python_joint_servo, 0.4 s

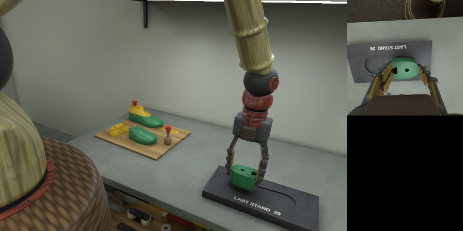R joints 17 30 35 85 0 30 151, 583 -171 71, -1 0 -100, -22 98 0, 71. Torso joints 350. Camera -13 -398 495, 70 60 -38, 66 -75 4
arm.servo_j([0.300, 0.525, 0.615, 1.480, -0.005, 0.522, 2.628])
arm.gripper.move(0.071)
torso.move(0.350)

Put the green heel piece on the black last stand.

arm.servo_j([0.300, 0.542, 0.621, 1.471, -0.006, 0.508, 2.628])
arm.gripper.move(0.064)
